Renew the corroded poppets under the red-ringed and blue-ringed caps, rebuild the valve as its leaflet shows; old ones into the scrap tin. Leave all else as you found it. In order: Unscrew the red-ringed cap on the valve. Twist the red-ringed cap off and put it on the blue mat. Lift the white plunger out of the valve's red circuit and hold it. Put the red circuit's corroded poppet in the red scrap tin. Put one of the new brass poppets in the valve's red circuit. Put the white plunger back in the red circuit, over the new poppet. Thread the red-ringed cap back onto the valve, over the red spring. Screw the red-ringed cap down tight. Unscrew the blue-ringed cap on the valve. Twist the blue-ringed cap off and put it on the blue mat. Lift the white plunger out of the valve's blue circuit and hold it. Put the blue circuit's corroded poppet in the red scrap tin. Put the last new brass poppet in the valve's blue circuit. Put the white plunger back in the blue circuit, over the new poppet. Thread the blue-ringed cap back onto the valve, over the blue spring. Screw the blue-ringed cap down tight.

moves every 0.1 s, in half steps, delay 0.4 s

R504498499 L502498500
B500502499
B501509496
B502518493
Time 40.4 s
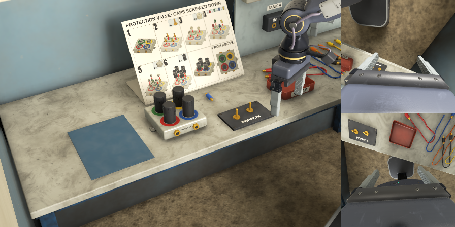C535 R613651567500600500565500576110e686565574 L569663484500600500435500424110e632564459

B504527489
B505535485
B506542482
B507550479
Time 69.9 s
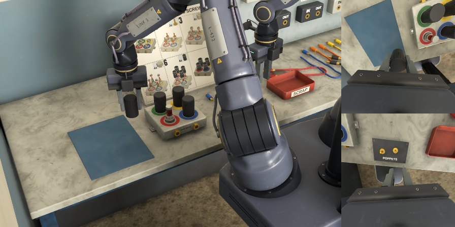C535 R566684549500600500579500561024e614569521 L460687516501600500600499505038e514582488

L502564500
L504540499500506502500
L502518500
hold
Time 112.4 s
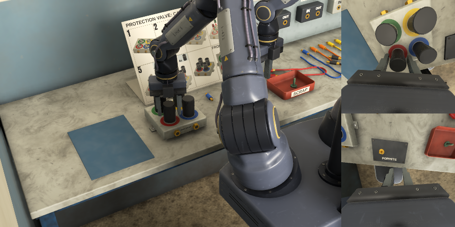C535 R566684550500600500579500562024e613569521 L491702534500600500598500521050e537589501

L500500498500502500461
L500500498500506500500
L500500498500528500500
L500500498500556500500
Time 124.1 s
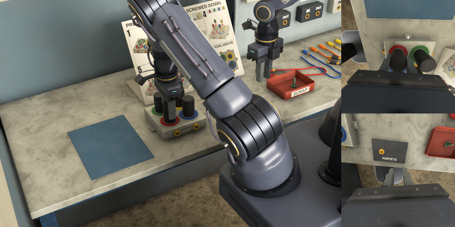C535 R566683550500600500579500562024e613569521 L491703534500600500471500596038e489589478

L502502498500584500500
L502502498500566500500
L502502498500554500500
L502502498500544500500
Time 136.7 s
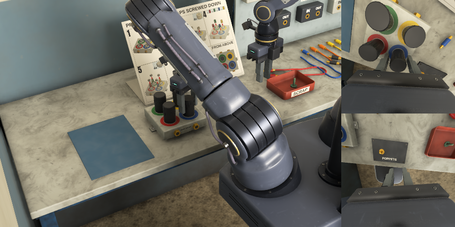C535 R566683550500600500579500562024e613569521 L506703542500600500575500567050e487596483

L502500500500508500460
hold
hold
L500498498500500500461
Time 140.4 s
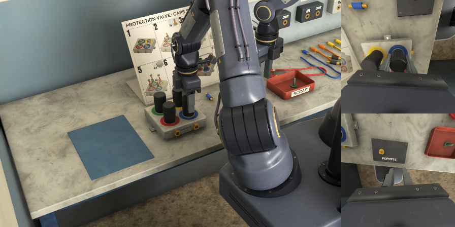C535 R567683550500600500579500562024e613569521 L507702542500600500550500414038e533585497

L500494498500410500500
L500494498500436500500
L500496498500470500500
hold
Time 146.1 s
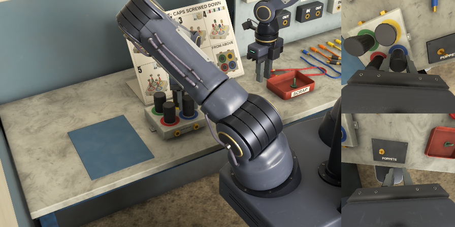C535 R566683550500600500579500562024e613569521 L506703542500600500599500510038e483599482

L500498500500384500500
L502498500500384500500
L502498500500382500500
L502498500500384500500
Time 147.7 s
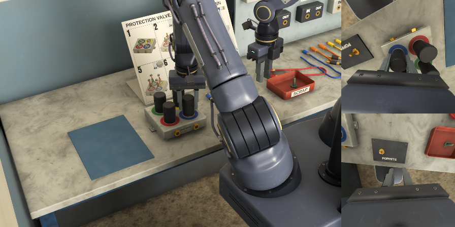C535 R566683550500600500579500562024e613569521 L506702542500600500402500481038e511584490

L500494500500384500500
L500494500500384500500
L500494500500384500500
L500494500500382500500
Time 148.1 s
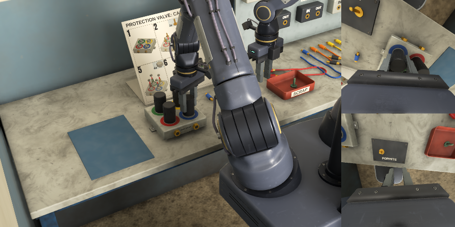C535 R566683550500600500579500562024e613569521 L506702542500600500450500414038e520584493

L500494500500384500500
L500494500500382500500
L500494498500386500500
L500494498500384500500
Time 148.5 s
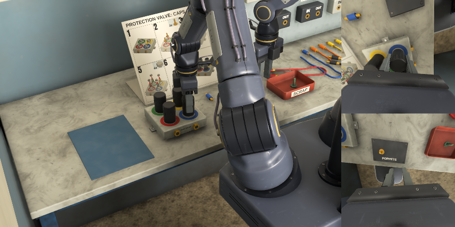C535 R566683550500600500579500562024e613569521 L506702542500600500531500405038e530584496

L500494498500392500500
L500492498500408500500
L500496498500436500500
L500500498500470500500
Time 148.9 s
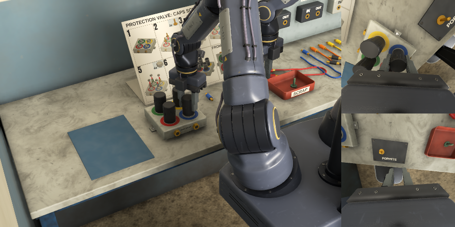C535 R566683550500600500579500562024e613569521 L506702542500600500591500460038e540587499

L502500498500492500500
hold
hold
L500476498500502500500
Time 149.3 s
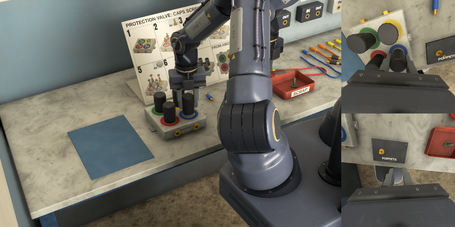C535 R567683550500600500579500562024e613569521 L506701542500600500599500516038e545589500

L500452498500506500500
L495430495500510500500
L486426490500512500500
L464442477500512500500
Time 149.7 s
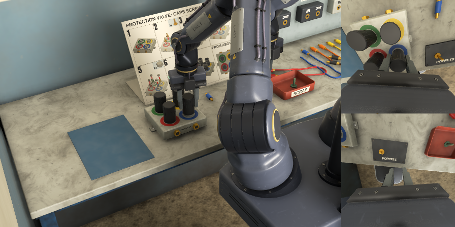C535 R566684550500600500579500562024e613569521 L506700542500600500599500517038e546588499

L437468463500512500500
L417488450500512500500
L406496446500514500500
L400498443500514500500
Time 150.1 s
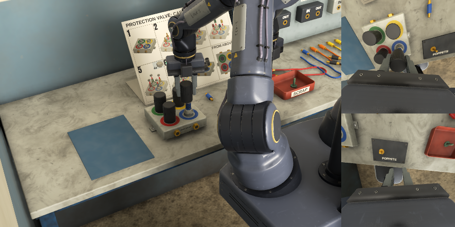C535 R567683550500600500579500562024e613569521 L504687541500600500599500510038e546583494

L397498441500514502500
L401498441500514502500
L402502443500514500500
L404514444500514500500
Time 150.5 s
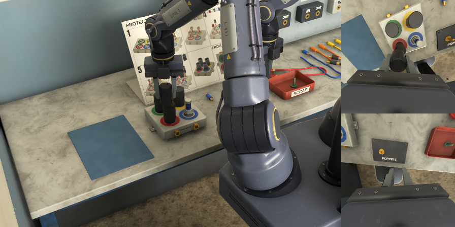C535 R566684550500600500579500562024e613569521 L487685531500600500600500500038e536579490

L413532449500516500500
L431562460500518502500
L453586473500518502500
L477598485500516502500
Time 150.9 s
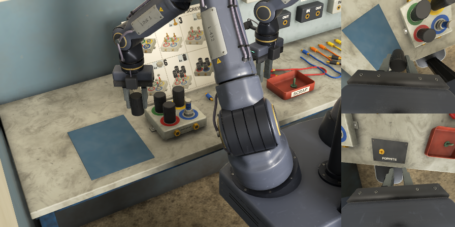C535 R566683550500600500579500562024e613569521 L463686518500600500599500489038e517579486

L493594495500512500500
L502570498500508500500
L502544500
L502518500
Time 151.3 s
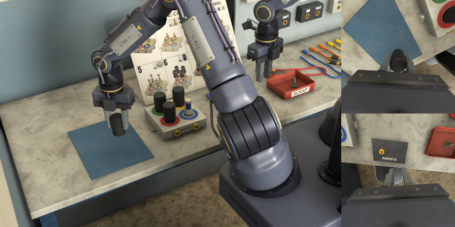C535 R566683550500600500579500562024e613569521 L452703511500600500597500477038e503588489

hold
hold
hold
L500498500
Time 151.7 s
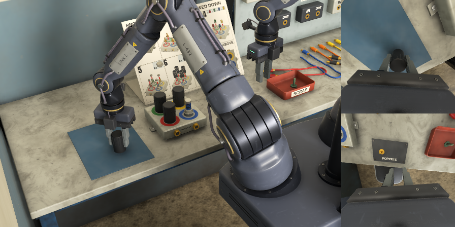C535 R566683550500600500579500562024e613569521 L452713511500600500596500473038e499594493

hold
hold
L502498498
L502498498500500500514
hold
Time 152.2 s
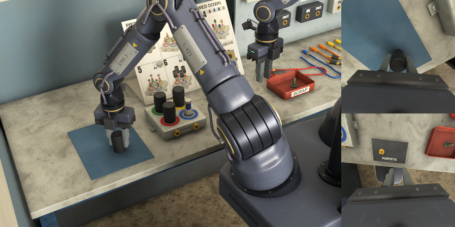C535 R566684550500600500579500562024e613569521 L452713512500600500596500473038e499594493

hold
hold
hold
hold
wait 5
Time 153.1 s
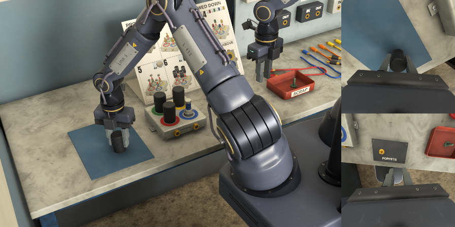C535 R566683550500600500579500562024e613569521 L452713511500600500596500473051e499594493

L502482500
L504458499
L504426499
L506404501502500500484
L522404509
L544424519
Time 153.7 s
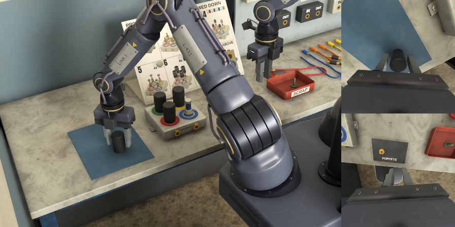C535 R566684550500600500579500562024e613569521 L452712511500600500596500473052e499594492

L570454535
L591478548
L602494555
L602498555
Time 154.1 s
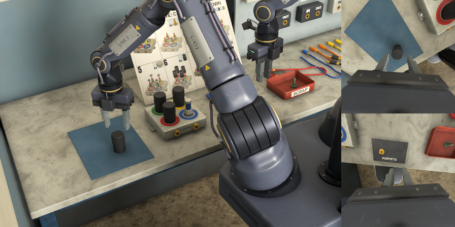C535 R566683550500600500579500562024e613569521 L455693513500600501596500473041e509581485

L602498555
L604500554
L604500552
L602500553500502500500
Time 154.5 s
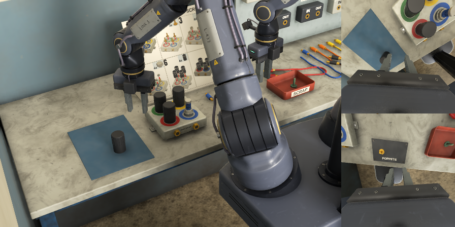C535 R566684550500600500579500562024e613569521 L474689523500600501596500473036e523578487

L586508545
L567524536
L538544520
L515560508
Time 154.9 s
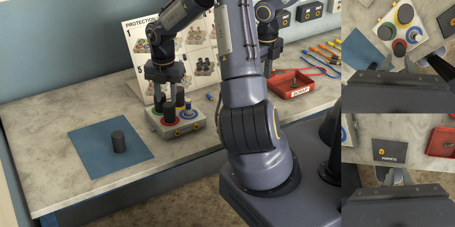C535 R566683550500600500579500562024e613569521 L495689535500600500596500473036e536579490

L504560499
L500550498
L500530498
hold
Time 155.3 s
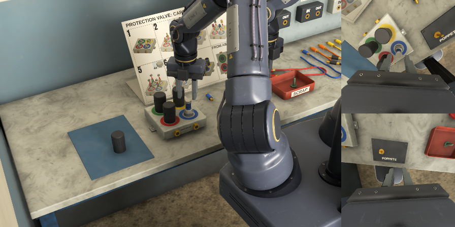C535 R567683550500600500579500562024e613569521 L507695542500600500596500472036e541584496

hold
L500498498500500500464
hold
hold
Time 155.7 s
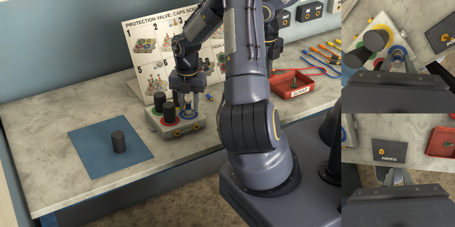C535 R566684550500600500579500562024e613569521 L507704542500600500596500472036e539588500

hold
hold
hold
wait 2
L502480498
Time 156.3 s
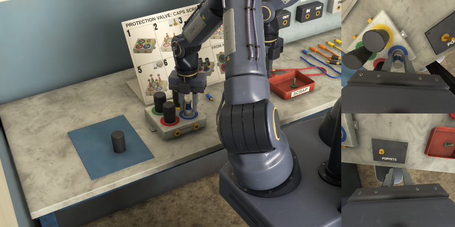C535 R566683550500600500579500562024e613569521 L507704542500600500596500472024e539588500

L502460498
L500438498
R497498496 L493430495
R479500495 L481436493
R454504493500498500500 L461452486
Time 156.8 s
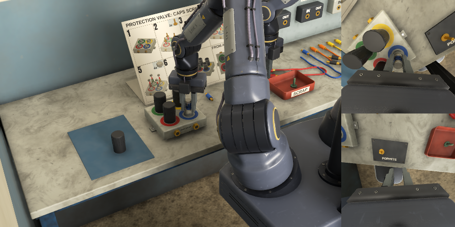C535 R566684550500600500579500562024e613569521 L507702542500600500596500472023e540586498

R425508490500494500500 L438474480
R404510485500490500500 L415488473
R394510485500490502500 L402496469
R390508483500490502500 L395498466
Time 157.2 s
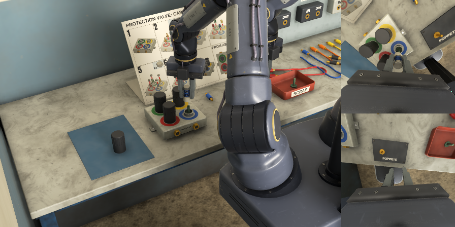C535 R565684550500600500579500562024e612569521 L505690541500600501596500472023e541581492

R390508485502490502500 L395498466
R392510483502490500500 L397498466
R392510485500492500500 L397498466
R392512485500492502500 L397498466
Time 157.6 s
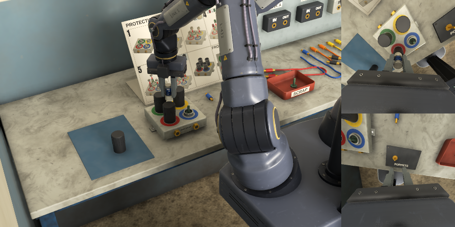C535 R547686547500600500575500566024e599574523 L489687536500600500596500472023e531580491

R405520487500490502500 L404496469
R425532488500490502500 L419496475
R454546493500492502500 L440496479
R482556499500494502500 L464498488
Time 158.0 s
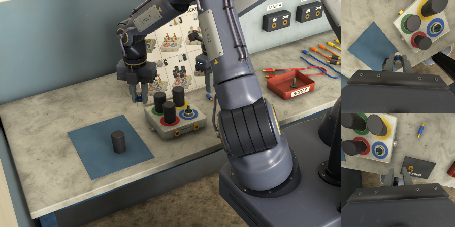C535 R524688544501600500570499571024e582582523 L467687529500600500596500472023e517582490

R498554500500494502500 L483498495
R504544499
R504526499
hold
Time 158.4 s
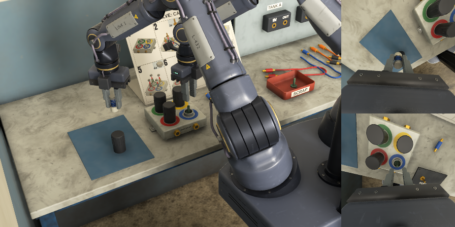C535 R507696542500600500565500576024e569595523 L448687523500600500596500472023e505587489

hold
R502498498500500500476
hold
hold
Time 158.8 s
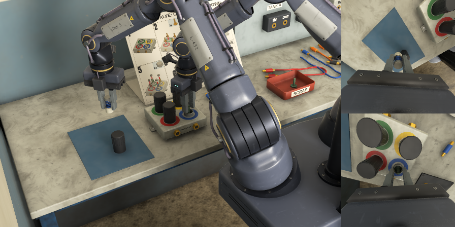C535 R506704542500600500564500577024e567598524 L447687523500600500596500472023e505587489

hold
hold
hold
hold
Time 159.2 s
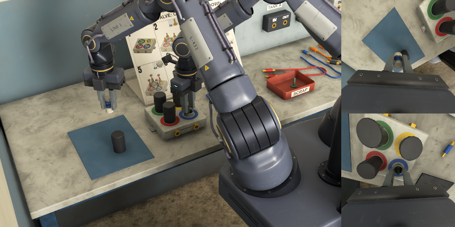C535 R506704542500600500564500577023e567598524 L447687523500600500596500472023e505587489

hold
hold
R504498499
R504498501 L504496499
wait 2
R504498499
hold
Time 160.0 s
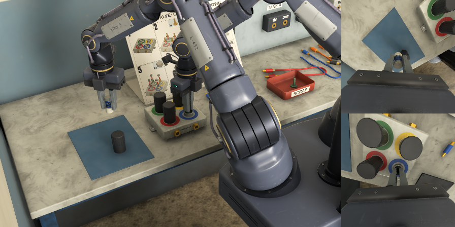C535 R506704542500600500564500577007e567598524 L447687523500600500596500472023e505587489

R504494499
R504476499500502500500
R506454499500504500500
R513430504500508500500
R522416509500512500500
R544432521500512500500
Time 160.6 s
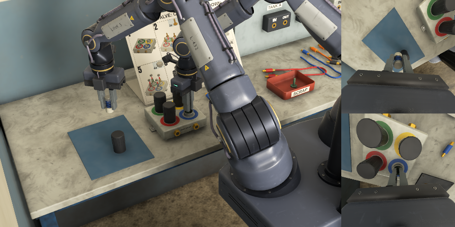C535 R506703542500600500564500577007e567597524 L447687523500600500596500472023e505587489

R568456534500512500500
R588478545500512500500
R597492547500512498500
R599500549500512498500
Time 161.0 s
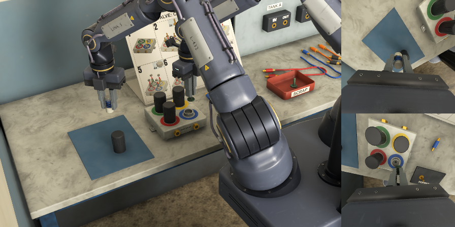C535 R511688544499600500569500572007e575588522 L447687523500600500596500472023e505587489

R601500551500512500500
R601498551500512500500
R601498551500512500500
R599498549500512500500
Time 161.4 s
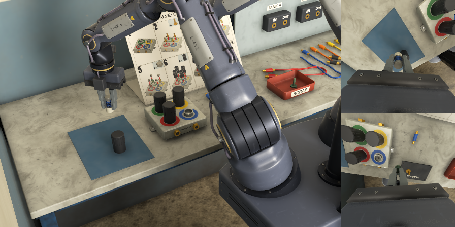C535 R530685554500600500576500565007e588581526 L447687523500600500596500472023e505587489

R601498551500512500500
R603498550500514500500
R601500551500512500500
R599500549500512498500
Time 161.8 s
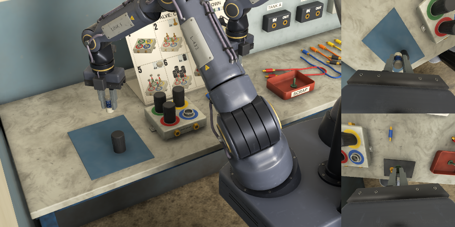C535 R548685564499600500580501560007e598577529 L447687523500600500596500472023e505587489

R599500549500512498500
R599506549502514500500
R594518546502514500500
R575542537500514500500
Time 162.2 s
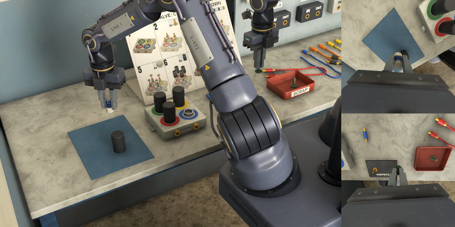C535 R572685576499600500586501551007e613575533 L447686523500600500596500472023e505587489

R553562526500512500500
R530562513500510500500
R513546504502506500500
R502524500502504500500
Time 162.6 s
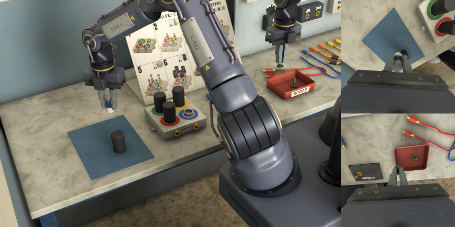C535 R589688585500600500590500544007e619576535 L447686523500600500596500472023e505587489

R500506498
hold
hold
hold
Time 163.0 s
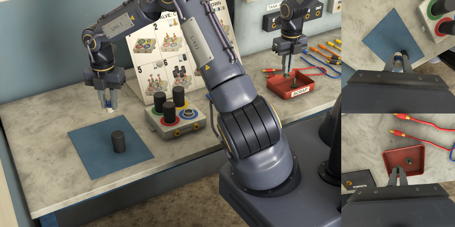C535 R594700588500600500593500538007e618582542 L447686523500600500596500472023e505587489

hold
hold
R500498498
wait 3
R500514498
R500532498
R500548498
R500554500
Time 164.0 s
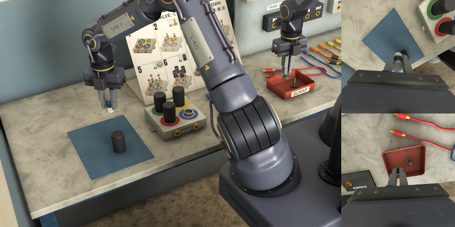C535 R594700588500600500593500537007e618582542 L447686523500600500596500472023e505587489

R502546498
R502532498500500500517
R502514498
R500504498
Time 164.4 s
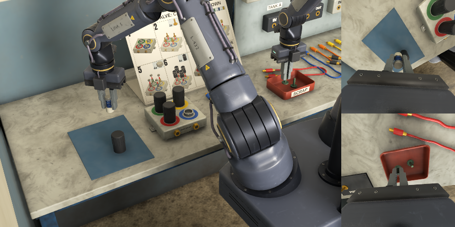C535 R594709588500600500593500537007e615587547 L447686523500600500596500472023e505587489

hold
hold
hold
hold
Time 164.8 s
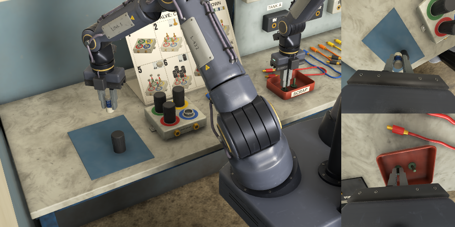C535 R594714587500600500593500537014e614589549 L447686523500600500596500472023e505587489

hold
R502474500500496500500
R500450498500494500500
R490430489500490500500
R476426477500486500500
R453444457500484500500
